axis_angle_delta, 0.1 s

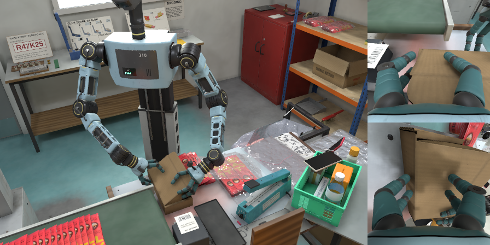R 330 100 74, -25 61 -75, -56 55 62, 71, tips 19 -43 131, 19 44 131, -19 43 131, -19 -43 131. L 417 238 96, 54 -69 -48, -79 -61 -1, 52, tips 19 36 131, 19 -32 131, -19 -35 131, -19 33 131. Base. Camera 1362 506 1114, -81 -19 -56, -20 98 -5

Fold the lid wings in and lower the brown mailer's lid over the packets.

right position: -0.1 0.0 -0.2; rotation: -0.72 -0.56 -0.40 1.2; gripper: 5.6; index: 0.0 -0.6 0.0; middle: 0.0 0.0 0.0; ring: 0.0 0.0 0.0
left position: 0.4 0.6 0.3; rotation: 0.46 0.62 -0.63 1.2; gripper: 4.1; thumb: 0.0 -0.9 -0.1; index: 0.0 1.2 -0.3; middle: 0.0 1.4 -0.3; ring: 0.0 -1.2 -0.3
base: 0.0 0.0 0.0
